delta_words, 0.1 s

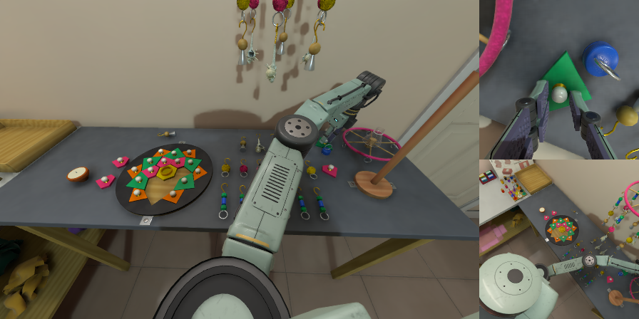R 383 433 571, -11 98 16, -84 0 -55, 25. Base. Head -13 45. Camera 465, 0 70 71, 100 0 0

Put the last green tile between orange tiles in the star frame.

R up 1 close 25 B500500500
